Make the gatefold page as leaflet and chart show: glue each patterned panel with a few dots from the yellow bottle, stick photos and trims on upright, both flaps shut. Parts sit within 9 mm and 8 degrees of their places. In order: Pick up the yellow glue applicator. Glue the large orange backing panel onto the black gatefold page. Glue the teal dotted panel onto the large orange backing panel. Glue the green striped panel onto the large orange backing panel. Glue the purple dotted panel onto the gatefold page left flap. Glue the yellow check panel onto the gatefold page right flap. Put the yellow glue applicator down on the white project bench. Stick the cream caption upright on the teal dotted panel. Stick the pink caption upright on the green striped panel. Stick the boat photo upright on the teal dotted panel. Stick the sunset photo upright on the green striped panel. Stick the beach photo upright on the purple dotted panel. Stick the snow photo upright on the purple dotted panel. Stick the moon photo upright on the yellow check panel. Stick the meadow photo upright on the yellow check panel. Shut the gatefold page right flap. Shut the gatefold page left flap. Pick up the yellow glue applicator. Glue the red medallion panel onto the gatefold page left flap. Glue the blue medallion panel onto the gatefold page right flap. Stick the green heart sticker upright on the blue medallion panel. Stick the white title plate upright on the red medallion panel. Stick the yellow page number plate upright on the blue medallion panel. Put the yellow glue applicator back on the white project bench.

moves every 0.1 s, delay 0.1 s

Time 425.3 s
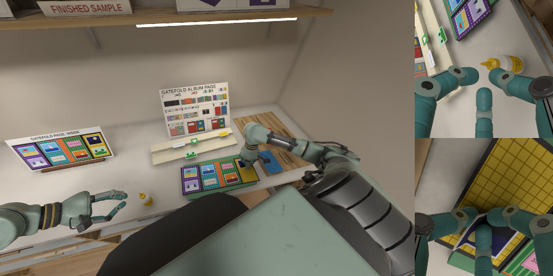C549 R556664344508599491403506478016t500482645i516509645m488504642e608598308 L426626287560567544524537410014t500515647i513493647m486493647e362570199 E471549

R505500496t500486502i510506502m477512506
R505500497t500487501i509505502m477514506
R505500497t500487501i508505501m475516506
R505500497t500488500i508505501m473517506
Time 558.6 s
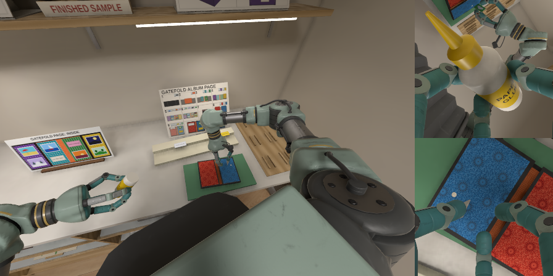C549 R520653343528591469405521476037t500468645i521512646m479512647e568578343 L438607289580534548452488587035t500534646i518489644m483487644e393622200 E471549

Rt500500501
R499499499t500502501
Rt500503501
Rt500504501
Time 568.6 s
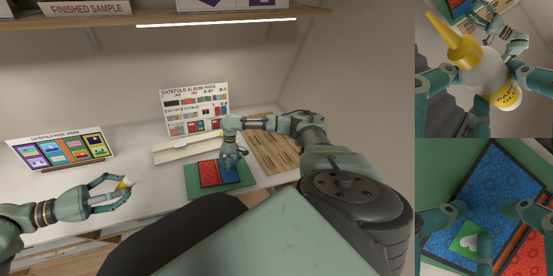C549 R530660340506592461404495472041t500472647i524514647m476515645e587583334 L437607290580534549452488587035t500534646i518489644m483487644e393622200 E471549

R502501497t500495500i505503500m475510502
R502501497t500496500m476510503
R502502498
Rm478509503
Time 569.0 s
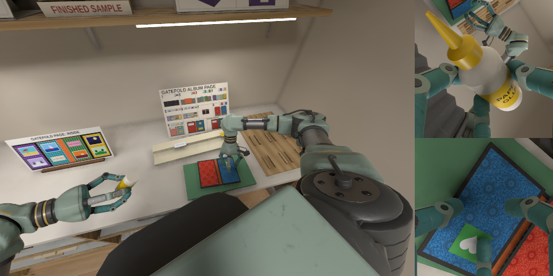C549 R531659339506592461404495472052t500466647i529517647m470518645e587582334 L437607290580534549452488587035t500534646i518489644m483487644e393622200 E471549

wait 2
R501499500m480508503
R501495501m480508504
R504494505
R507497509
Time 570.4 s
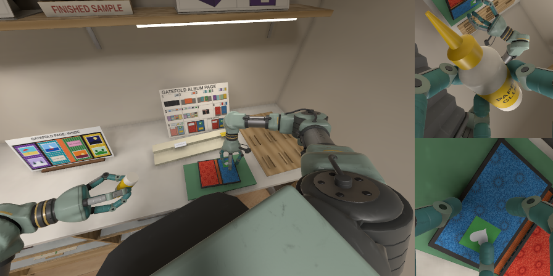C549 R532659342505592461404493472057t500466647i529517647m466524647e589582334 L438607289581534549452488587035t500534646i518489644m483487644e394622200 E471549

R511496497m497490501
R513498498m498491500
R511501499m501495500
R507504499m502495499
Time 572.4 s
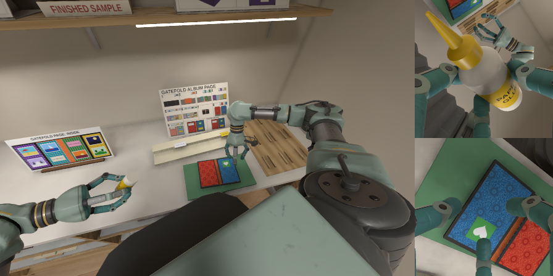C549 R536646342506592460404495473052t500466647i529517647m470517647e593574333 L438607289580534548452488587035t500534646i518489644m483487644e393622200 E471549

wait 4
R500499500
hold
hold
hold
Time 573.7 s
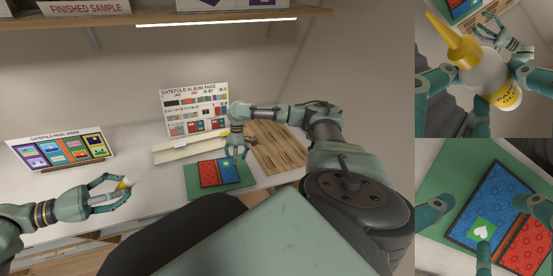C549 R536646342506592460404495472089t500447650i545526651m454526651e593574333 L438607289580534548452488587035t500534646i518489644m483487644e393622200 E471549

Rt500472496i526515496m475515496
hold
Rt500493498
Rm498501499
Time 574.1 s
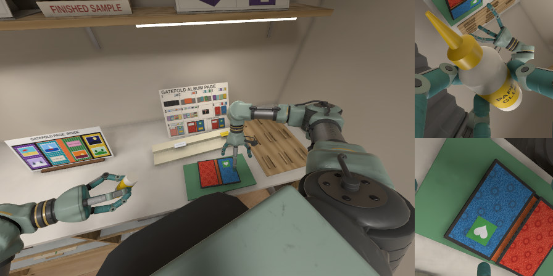C549 R536646342506592460404495472142t500419647i571541647m430541647e593574333 L438607289580534548452488587035t500534646i518489644m483487644e393622200 E471549

hold
R500497498t500506501i497498500m503498500
R500488499t500513500i490494500m510494500
R499477499t500512500i490494500m510494500
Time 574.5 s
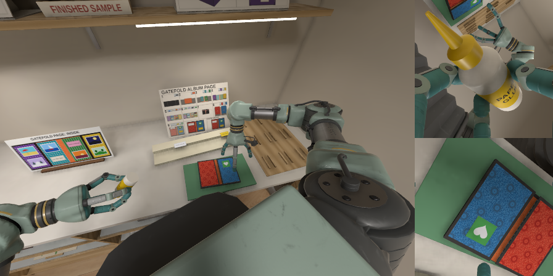C549 R536644342507592460404495472132t500427647i564537647m436537647e593573333 L438607289580534548452488587035t500534646i518489644m483487644e393622200 E471549

R496464501t500509499i491495499m509495499
R493456502501500500500t500506499i491495499m509495499
R486451505502500500500t500505500i490494500m509495500
R480450507503499500500t500505500i489494500m510494500
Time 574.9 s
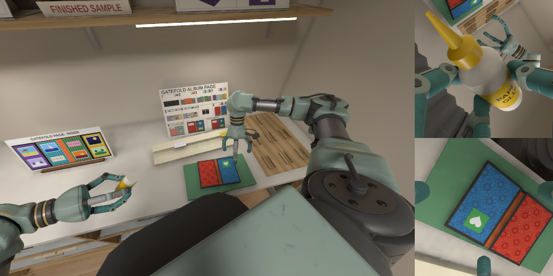C549 R533628344506592462404495473109t500435647i553531647m447531647e593566335 L438607289580534548452488587035t500534646i518489644m483487644e393622200 E471549

R472453511505499500500t500506500i489494500m511494500
R466457514506499500500t500508500i490494500m510494500
R461464516507500500500t500508500i490494499m510494500
R457470517507500500500t500509500i490494495m510494495
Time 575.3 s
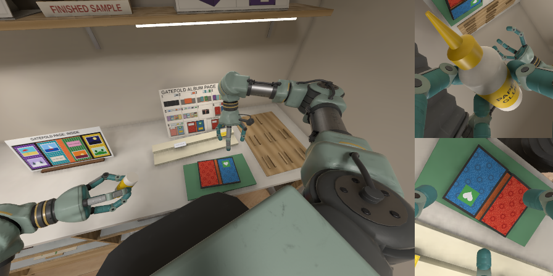C549 R522615348507595468404497471087t500443647i542524646m457525647e584558341 L438607289580534548452488587035t500534646i518489644m483487644e393622200 E471549

R454477519508499500500t500509500i490494492m510494492
R452482520509499500500t500509500i489494488m511494488
R451489521509499500500t500511497i495497494m505497494
R450494521509499500500t500512492i496498494m504498494
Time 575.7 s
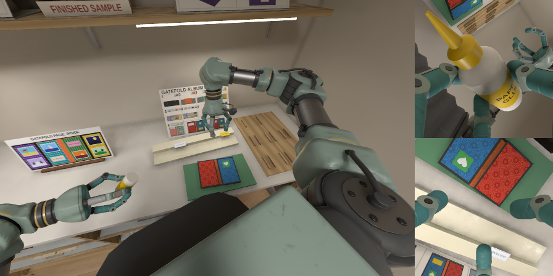C549 R505608356507597478405500470060t500454646i529517636m470517636e568554347 L438607289580534548452488587035t500534646i518489644m483487644e393622200 E471549

R450500521509499500500t500512489
R450505521509499500500t500510491i499499499m501500499
R452511520509499500500t500508498i493496496m507496496e448515502
R453517520509499500500t500497503i500500499m500499499e448520499
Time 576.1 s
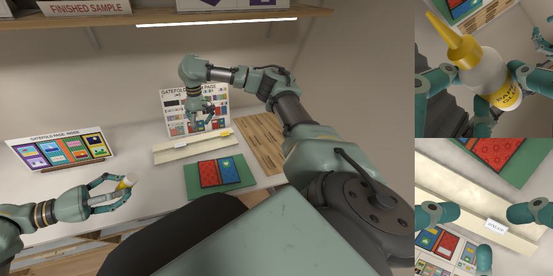C549 R485611366508599490405505469044t500469636i525515632m474515632e549555349 L438607289581534548452488587035t500534646i518489644m483487644e394622200 E471549

R456523518509500500500t500499500e451522496
R459530517508500500500t500500495
R464536515507499500500
R469542513506499501500m500501500
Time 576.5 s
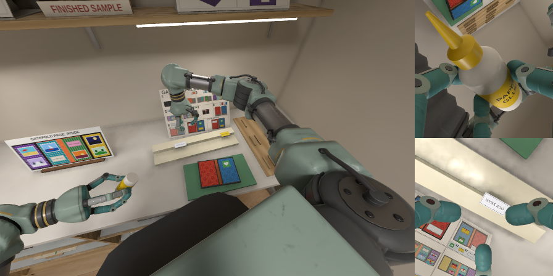C549 R471620372509600498405508469048t500468633i528516632m472515632e532563347 L438607289581534549452488587035t500534646i518489644m483487644e394622199 E471549

R477546511505499501500
R483548508
R490546505
R495541502
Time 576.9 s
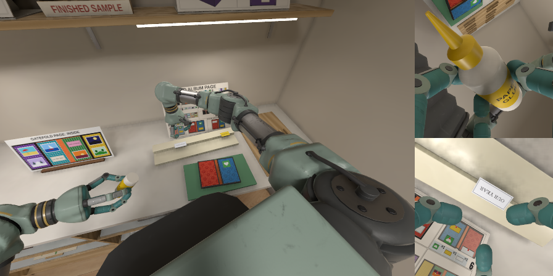C549 R463638376509600502405509469048t500468632i528516632m473516632e522574343 L438607289581534549452488587035t500534646i518489644m483487644e394622199 E471549

R499533501
R501525500
R501514499
hold
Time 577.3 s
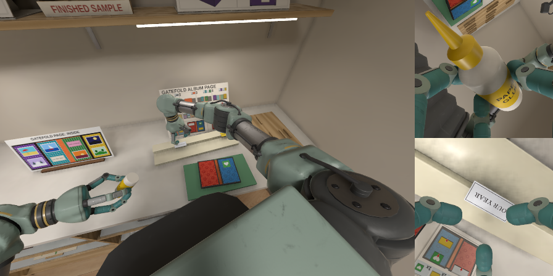C549 R462648376508600502405509469048t500468632i528516632m473516632e519580340 L438607289581534549452488587035t500534646i518489644m483487644e394622199 E471549

hold
hold
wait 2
R503498499
hold
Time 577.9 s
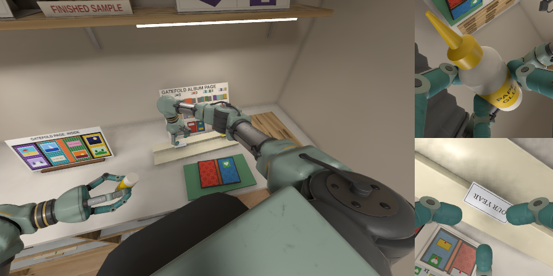C549 R462648376508600502405509469048t500468632i528516632m473516632e519580340 L438607289581534548452488587035t500534646i518489644m483487644e394622199 E471549

hold
R502499499
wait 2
R501511499501501500500
R501522499
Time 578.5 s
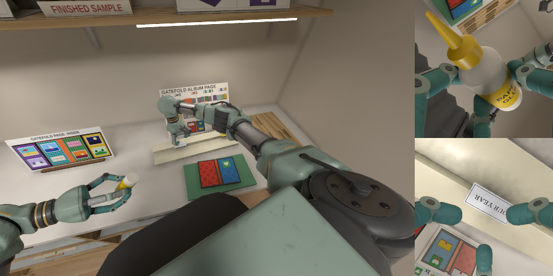C549 R463649376508600503405509469048t500468632i528516632m473516632e519580340 L438607289581534549452488587035t500534646i518489644m483487644e394622199 E471549

R501526499
R501520500
R501515499
R502513498
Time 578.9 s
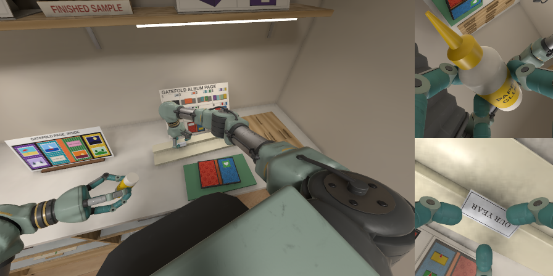C549 R463658376508600503405509470048t500468632i528516632m473516632e516585337 L438607289581534549452488587035t500534646i518489644m483487644e394622199 E471549

R502507499
hold
R502499499
Rm499500501
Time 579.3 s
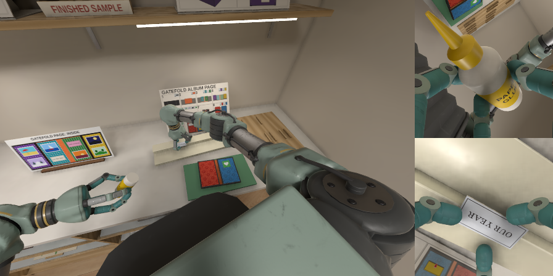C549 R463660377508600503405509470047t500468632i528516632m473516632e516586337 L438607289581534549452488587035t500534646i518489644m483487644e394622200 E471549

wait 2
R502500499
hold
R501501499m498500501
hold
Rm498501502
R502500498m497501502
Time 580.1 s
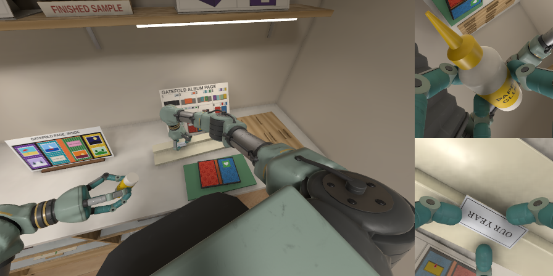C549 R462661377508600503405509470047t500468632i528516632m474515631e515586337 L438607289581534549452488587035t500534646i518489644m483487644e394622200 E471549

Rm497501503
Rm497502503
Rm497502503
Rm496502503
R502500499
Rt500503500i496498500m502499502
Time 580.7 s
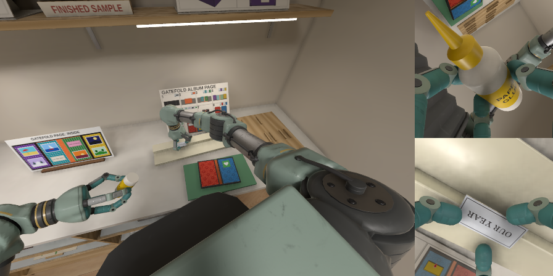C549 R462661377508600503405509470047t500468632i528516632m473515632e516586337 L438607289581534549452488587035t500534646i518489644m483487644e394622200 E471549

Rt500511500i490494500m509495501
hold
Rt500505500i500501500m505498500
Rt500503500i502502500m504498500
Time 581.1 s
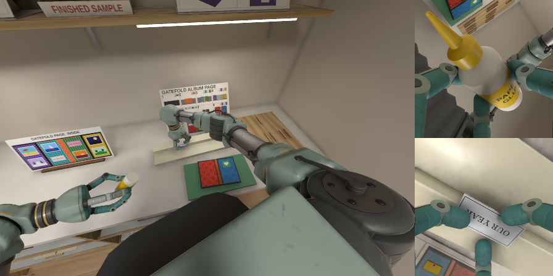C549 R462661377508600503405509470032t500478632i524513633m480511633e516586337 L438607289581534549452488587035t500534646i518489644m483487644e394622200 E471549

Rt500497500i498500499m501500499
Rt500498499i496498499m502498499
hold
hold
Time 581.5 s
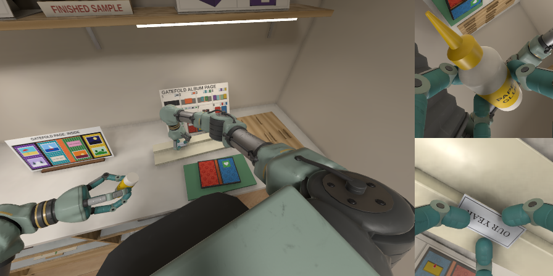C549 R462661377508600503405509470033t500476632i524513632m481511632e515586337 L438607289581534549452488587035t500534646i518489644m483487644e394622200 E471549

hold
hold
hold
hold
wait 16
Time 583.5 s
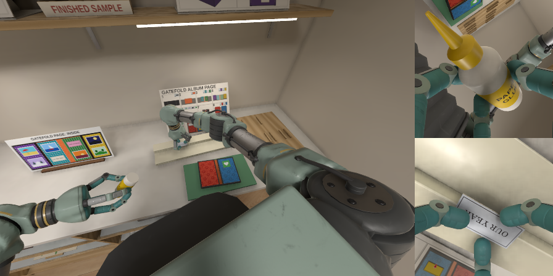C549 R463661377508600503405509470032t500476631i523512632m480510632e515586337 L438607289581534549452488587035t500534646i518489644m483487644e394622200 E471549

hold
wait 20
R502499498
R502493498
R502486499
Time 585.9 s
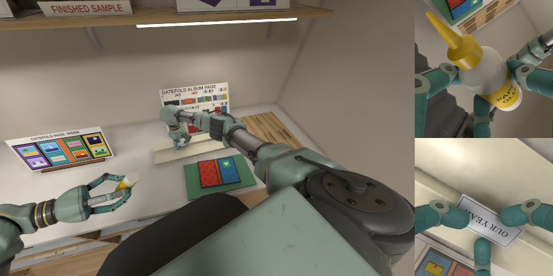C549 R463660376508600503405509470032t500476631i523512632m480510632e516586337 L438607289581534549452488587035t500534646i518489644m483487644e394622200 E471549

R501476499
R501469499
R502464499
R502464499
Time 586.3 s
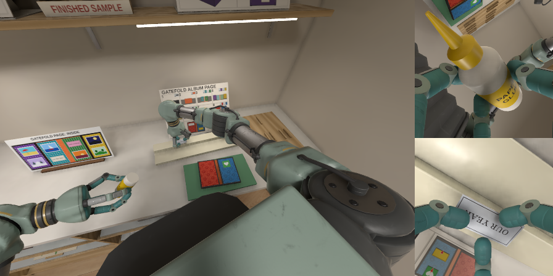C549 R463651376508600503405509470030t500476631i521512632m482510632e519582339 L438607289581534549452488587035t500534646i518489644m483487644e394622199 E471549

R502474499t500501501m501500500
Rt500503501i498499501m501500501
Rt500504501i497498501
Rt500501500i499499500m501499500
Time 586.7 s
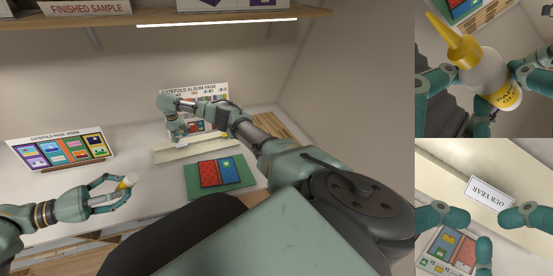C549 R463645376508600503405509470027t500478632i519511632m483510632e520579341 L438607289581534548452488587035t500534646i518489644m483487644e394622199 E471549

Rt500501499i499499499m502499499
R502499499t500501500i499499500m499500500
R503504499t500499501i501501501m497502501
R504509498500499500500t500494501i505503501m493504501
R505514498t500491500i507504500m492505500
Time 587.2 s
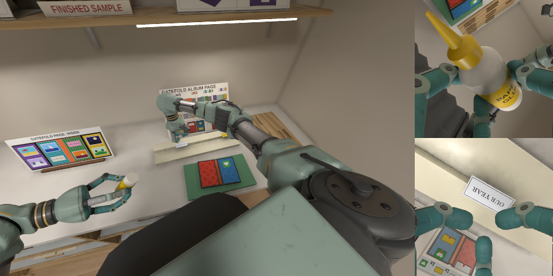C549 R463646376508600503405509470029t500478633i520511633m481511633e520580341 L438607289581534549452488587035t500534646i518489644m483487644e394622199 E471549

R505515498t500492500i506504500m493504500
R505516499499499500500
R504517499
R503519498
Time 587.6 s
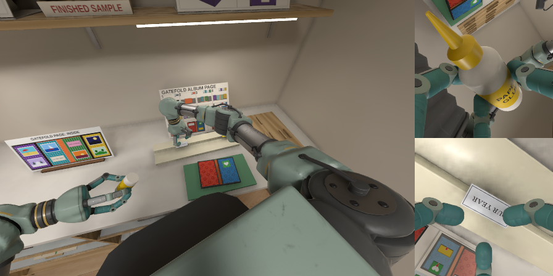C549 R464654376509600502406509468044t500470633i525515633m474515633e520583339 L438607289581534549452488587035t500534646i518489644m483487644e394622199 E471549

R502520498
R502517499
R501513499
R501507499
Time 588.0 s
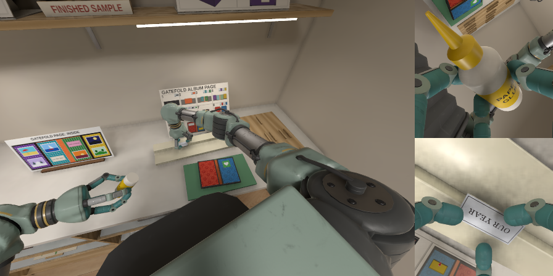C549 R465660376509600502406509468044t500470633i525515633m474515633e518586337 L438607289581534549452488587035t500534646i518489644m483487644e394622199 E471549

hold
hold
hold
R502500498502500501500
R503500497t500502500i497498500m503499501
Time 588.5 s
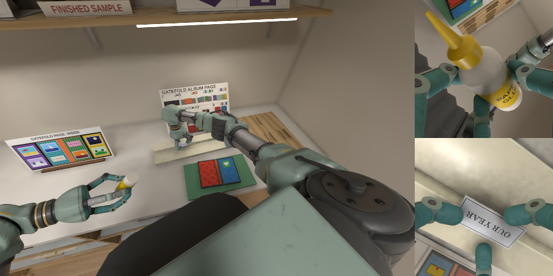C549 R464660376508600502406509468043t500470633i525515633m475514632e518587337 L438607289581534549452488587035t500534646i518489644m483487644e394622200 E471549

R503500497502500501500t500510500i491494500m509495501
Rt500507500
Ri496497500m504498500
Rt500503500i500501500m500501500
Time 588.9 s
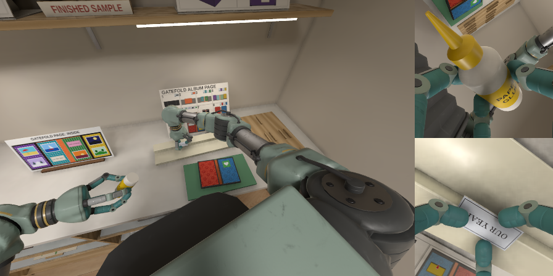C549 R464660376507600505406508468030t500477633i520510634m479511633e520587338 L438607289581534549452488587035t500534646i518489644m483487644e394622200 E471549

Ri500501499m500501499
Rt500503500
Rt500499499i497499499m502499499
Rt500500499i496498499m504498499
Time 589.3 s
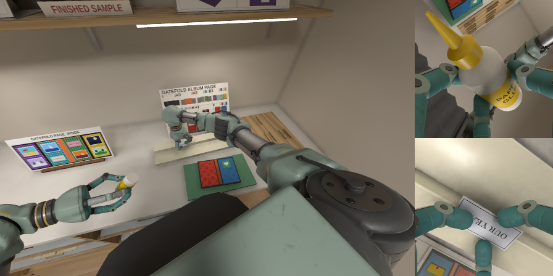C549 R464661376507600505406508468030t500479632i521511633m479512632e520587338 L438607289581534549452488587035t500534646i518489644m483487644e394622200 E471549

Ri496498498
hold
hold
hold
